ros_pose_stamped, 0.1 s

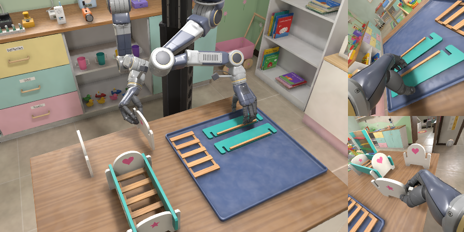R 491 60 869, 40 60 -69, 83 -56 -1, 4, tips 16 29 124, 21 48 125, 4 47 124, -12 47 122, -28 49 109. L 262 430 833, 0 0 -100, -68 -73 0, 70, tips 15 -4 125, 21 -89 125, 4 -90 125, -13 -90 122, -27 -92 108. Base. Camera 1225 517 1609, -71 -29 -64, -37 93 -1
right_pose: {position: {x: 0.4906, y: 0.0603, z: 0.8692}, orientation: {x: -0.815, y: -0.427, z: -0.343, w: 0.188}}
right_gripper: {position: 0.0039}
right_thumb: {thumb_x: 0.0156, thumb_y: 0.0286, thumb_z: 0.1240}
right_index: {index_x: 0.0212, index_y: 0.0476, index_z: 0.1248}
right_middle: {middle_x: 0.0044, middle_y: 0.0474, middle_z: 0.1240}
right_ring: {ring_x: -0.0120, ring_y: 0.0467, ring_z: 0.1217}
right_little: {little_x: -0.0279, little_y: 0.0486, little_z: 0.1088}
left_pose: {position: {x: 0.2618, y: 0.4301, z: 0.8328}, orientation: {x: 0.931, y: -0.365, z: 0.000, w: 0.000}}
left_gripper: {position: 0.0700}
left_thumb: {thumb_x: 0.0149, thumb_y: -0.0043, thumb_z: 0.1247}
left_index: {index_x: 0.0207, index_y: -0.0890, index_z: 0.1254}
left_middle: {middle_x: 0.0041, middle_y: -0.0896, middle_z: 0.1252}
left_ring: {ring_x: -0.0126, ring_y: -0.0901, ring_z: 0.1219}
left_little: {little_x: -0.0275, little_y: -0.0919, little_z: 0.1083}
base: {forward: 0.0000, left: 0.0000, turn_left: 0.000}

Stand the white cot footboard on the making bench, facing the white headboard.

right_pose: {position: {x: 0.4906, y: 0.0605, z: 0.8687}, orientation: {x: -0.815, y: -0.426, z: -0.346, w: 0.187}}
right_gripper: {position: 0.0000}
right_thumb: {thumb_x: 0.0188, thumb_y: 0.0466, thumb_z: 0.1182}
right_index: {index_x: 0.0199, index_y: 0.0361, index_z: 0.1197}
right_middle: {middle_x: 0.0046, middle_y: 0.0438, middle_z: 0.1221}
right_ring: {ring_x: -0.0121, ring_y: 0.0454, ring_z: 0.1209}
right_little: {little_x: -0.0279, little_y: 0.0492, little_z: 0.1088}
left_gripper: {position: 0.0705}
left_thumb: {thumb_x: 0.0151, thumb_y: -0.0040, thumb_z: 0.1247}
left_index: {index_x: 0.0206, index_y: -0.0888, index_z: 0.1254}
left_middle: {middle_x: 0.0040, middle_y: -0.0895, middle_z: 0.1252}
left_ring: {ring_x: -0.0126, ring_y: -0.0898, ring_z: 0.1220}
left_little: {little_x: -0.0275, little_y: -0.0919, little_z: 0.1085}
